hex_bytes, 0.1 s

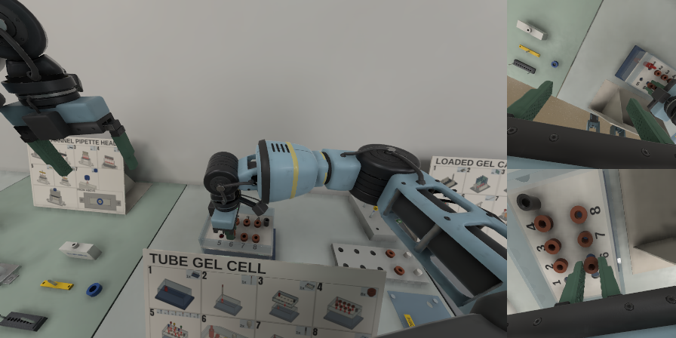R -62 426 276, 1 100 1, -12 1 -99, 21. L -302 192 267, 0 100 0, 99 0 17, 110. Base. Camera 1405, 0 60 80, 100 0 0

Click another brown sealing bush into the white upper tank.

8087F3834800800800FF3800800800800800800000800800800
